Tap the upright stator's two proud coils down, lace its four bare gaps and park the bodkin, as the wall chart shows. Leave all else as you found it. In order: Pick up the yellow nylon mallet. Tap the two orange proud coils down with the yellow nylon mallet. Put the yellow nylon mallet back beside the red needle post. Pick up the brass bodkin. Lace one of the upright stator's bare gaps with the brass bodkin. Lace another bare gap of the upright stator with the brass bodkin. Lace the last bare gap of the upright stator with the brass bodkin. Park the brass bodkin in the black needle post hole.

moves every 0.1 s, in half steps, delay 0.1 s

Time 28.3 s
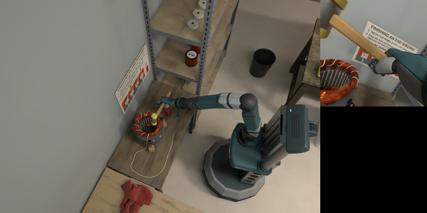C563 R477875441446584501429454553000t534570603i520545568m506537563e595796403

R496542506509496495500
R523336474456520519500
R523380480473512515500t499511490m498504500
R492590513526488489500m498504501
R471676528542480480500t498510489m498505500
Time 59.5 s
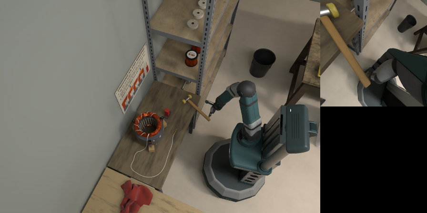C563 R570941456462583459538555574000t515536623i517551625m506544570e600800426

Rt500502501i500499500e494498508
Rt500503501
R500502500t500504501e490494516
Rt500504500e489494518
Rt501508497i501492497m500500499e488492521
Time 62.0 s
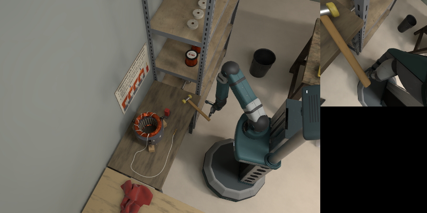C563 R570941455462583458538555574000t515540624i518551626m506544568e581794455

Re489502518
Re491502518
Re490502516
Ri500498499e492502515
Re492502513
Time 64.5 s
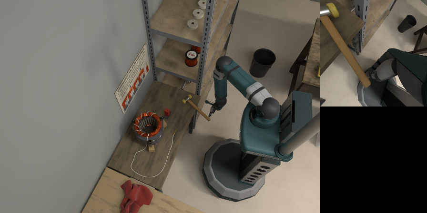C563 R570941456462583459538555574000t515540624i517552625m506544568e575795465

R503478503505498503500
R501458504513496506500t500498500i500502501m500500501
R489456493521492512500t500486501i499515502m500500503
R477470480525490517500t500474500i498525501m500500506
R470492474525488517500t500475500i498526499
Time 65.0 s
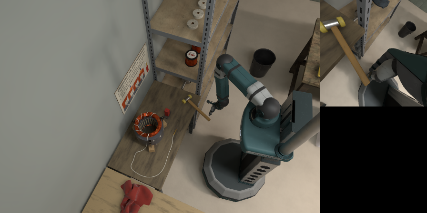C563 R569934455458584466532549581003t515533625i517559627m506544570e575790465

R471516476521488514500
R478538484516490512500
R487552492511494509500i500503499
R495548497
R505536503505500503500t501500500
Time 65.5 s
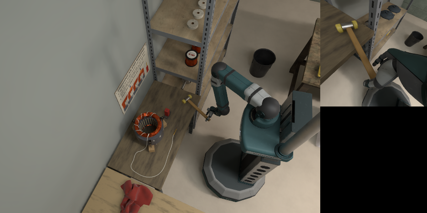C563 R563941452452584474520539590035t514512624i515581626m506544574e569802460

R520518517506502500500t501501500i500499500
R536506526506504498500
R543498536505506496500
R546498540504504494500t500501500
R543498541504502492500
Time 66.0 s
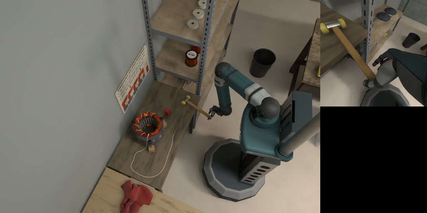C563 R570944457453586480523534591034t515513624i515580625m506544574e575807464

R538498540504500492500
R536498539504500492500
R533498536504500492500
R521498525
hold
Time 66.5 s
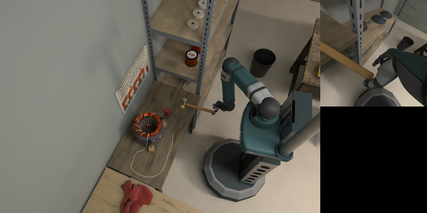C563 R579944467458589483525530592034t515513624i515580626m506544574e587805471

hold
hold
R492494494506502506500t500505500i500495500
R482490489513504513500
R476490485516506516500t500499500i500495500
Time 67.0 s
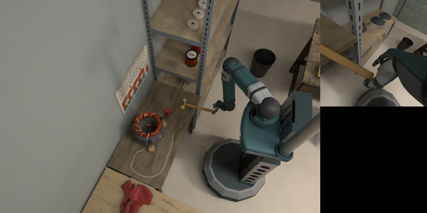C563 R578943467456589486526528593031t515515624i515578626m506544574e587805471

R477492487514506517500t500501500
R485494492510504511500t500508499i501492499m500500499
Rt500505500i500498500m500500501
Rt500502500i500497500m500500501
Rt500500501i500502500m500500501
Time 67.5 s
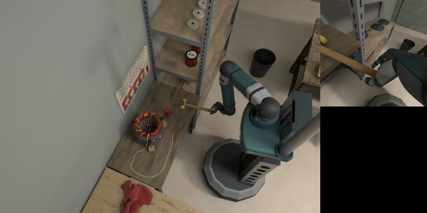C563 R575942466447585494526522594022t515520624i515572625m506544574e583810468

Rt500503500i500495500
Rt500504500
Rt500505500
Rt500505500i500495500
Ri500495500
Rt500504500i500495500
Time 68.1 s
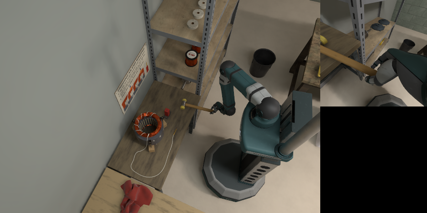C563 R574942466447585494526522594015t515525624i516567625m506544575e583810468

Rt500504500i500495500
Rt500505500i499500500
Rt500504499i500495499m500500499
Rt501510497i502488496m500500497
Rt501516494i503481493
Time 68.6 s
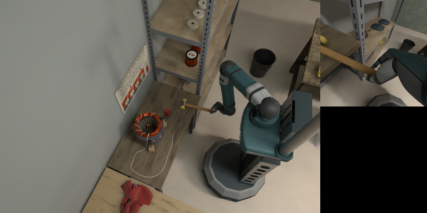C563 R574942466447585494526522594010t515528625i515563626m506544574e583810468

Rt501517494m500500497
R499500498t501519495i503482494m500500497
Rm500500497
Rm500500497
Rt502518494m500500497
hold
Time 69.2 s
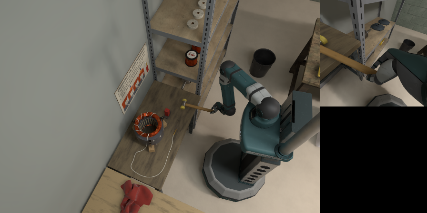C563 R574942465447585495526522594008t515529624i515561625m507544569e583810468

R497500497499502503500m500500497
R488502477492508509500
R476500459488512514500m500500497
R465492463487506511500
R456484483489498504500
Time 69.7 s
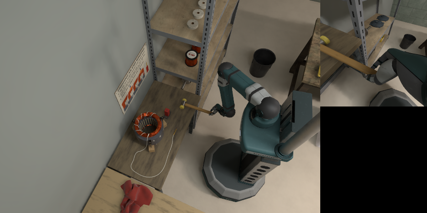C563 R571942460442581493530529591008t516529624i515561625m507544565e580811466

R446478501492492501500t500518494m500501498
R440478509494490500500
R440482515496490501500
R441490519
R444496522499494503500
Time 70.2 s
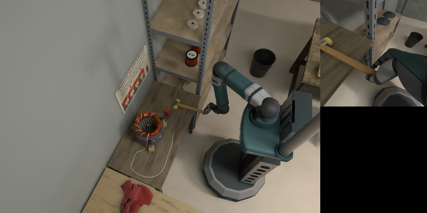C563 R558937462442580485524534591009t517529624i515561625m507545562e571802462

R444496529499496504500
R446496534502498506500
R448498536502498506500
R466500524501498504500
hold
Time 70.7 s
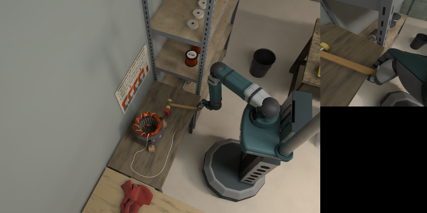C563 R545937470440578484521534592009t515529624i515561625m507545562e567800459

hold
R499498498
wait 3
R499498496
hold
R497500497
hold
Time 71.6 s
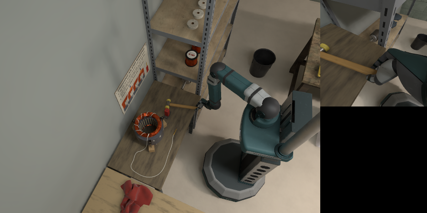C563 R545937470440578484521534592009t515529624i515562625m507545562e566800459

hold
R495498525498504501500
R491498549497506499500
R484498560495506497500t503518494
R476498556495504497500
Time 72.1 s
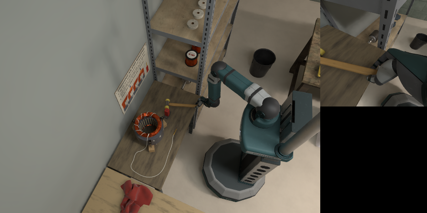C563 R544937476440579485524535591009t512529624i515561625m507545562e568799460

R466498551496504499500t507518495i503482493
R459500547494502500500
R453502545494502500500
R448502542
R447504538498498501500t509518495i503483494
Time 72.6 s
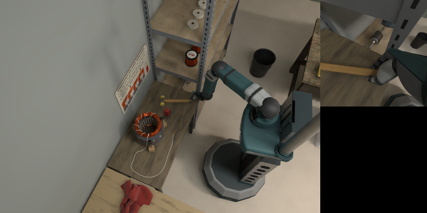C563 R533937489440579483526539588009t511529624i516561625m507545562e568799460

R450504533
R469504521498498501500
hold
R500500500
Rt508519494
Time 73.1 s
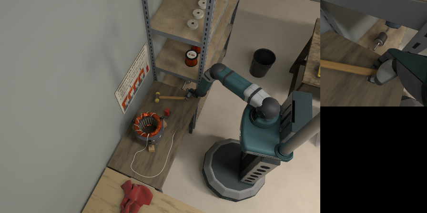C563 R525938494441578482525539589009t513529624i517561625m507545562e566802458

R500500500500500500500t506515496i501487496
Rt502505499i500496499
Rt500499500i500501500
Rt500497500i500503500
Rt501496500i500506500
Rt502492500i499514500m500499505
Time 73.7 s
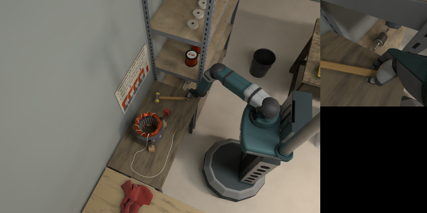C563 R525938494441578482525539589013t512525624i517561625m507545562e567802459

Rt503492500i499515500m500498507
Rt502497500i498516500m499499509
Ri498515501
Rt501502500i498514501m500500505
Ri498514501m500500503
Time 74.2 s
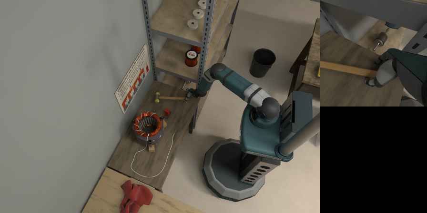C563 R525937494441578482525539589022t515519624i516570624m506543572e566802459

R500504500i497514501
R500498500i497514502
R499476498i497514502
R501454496500498500500
R506440487503492497500i500501500
R515440474506484492500i502491500
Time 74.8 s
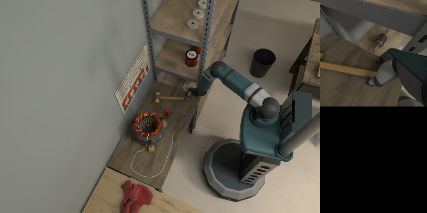C563 R525932494441578482524539589029t515520624i513584626m506543574e566796459

R524448457508472487500i502490500
R529456446512464486500i501492500
R521474460509474489500
hold
hold
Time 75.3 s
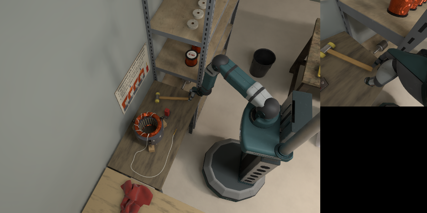C563 R532920485453585477508530595024t515520624i515574626m506543574e567781458

R497500499
hold
R493498498502498499500t500504500i500493500
R466498500509486501500
R438496503518476503500t500504500i500493500
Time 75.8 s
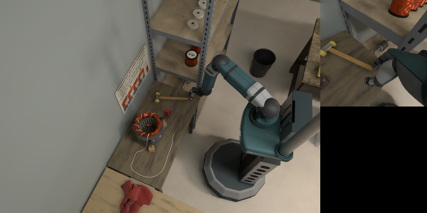C563 R531920484453585477507530595022t515520624i515573626m506543574e566781457

R422494504522470503500t500504500i500492499
R419494503525470505500t500504500i501493500
R419496503525470505500t500505500i501493500
R419500503525470505500t500505500i501494500
R415500503527470504500t499505500i500493500
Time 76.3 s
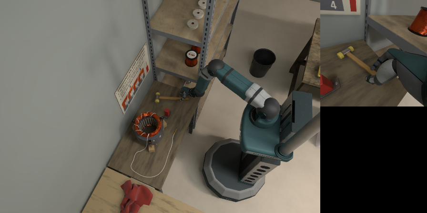C563 R513919485456588482482512598010t516527625i516561626m506543574e560786452

R413504503528470503500t499505500i500494500
R406508503531468505500t500505500i501494500
R404512502533468504500t500505500i501495499
R412518501531472505500t500505500
R429524500527478504500t500505500
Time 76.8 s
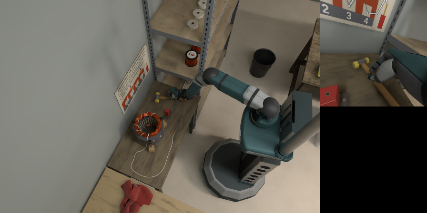C563 R490921486457590493456486589000t515534625i517553626m506543574e554797446

R456534500518486503500t500505500
R480546502509494501500t500506500
R496564506t500502499i500499500
R499572511t501506498i501494498m500500499
R503550522501504502500i501494498m500500497
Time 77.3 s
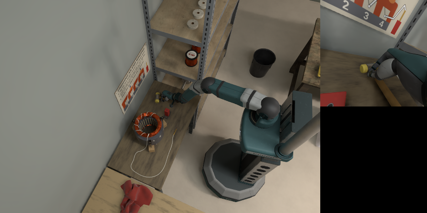C563 R479931487457590500446474580000t515540625i517552626m506543574e554815442

R505520534
R505502542500506500500t500505499m500500497
R505500542500506500500m500500497
R505500542500506500500
R508500544500506500500t500504498i500497499
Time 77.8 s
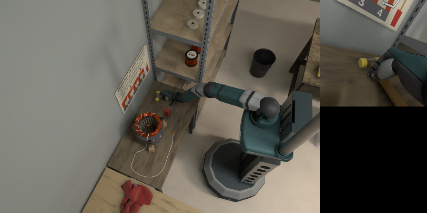C563 R479938495456590502449474582000t515539625i517550625m506543570e558826442

R510500543500506500500m500500499
R509498539500506500500
R503484516501502502500
R496470493
R491458480500496500500i501497499
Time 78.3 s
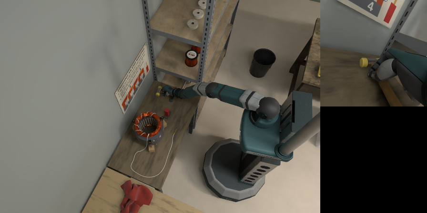C563 R481937504456590504453474584000t515539624i517551625m506543568e561828444

R491456480
R493452485
R497456490500498500500
R498470494t501503499
Ri500497499
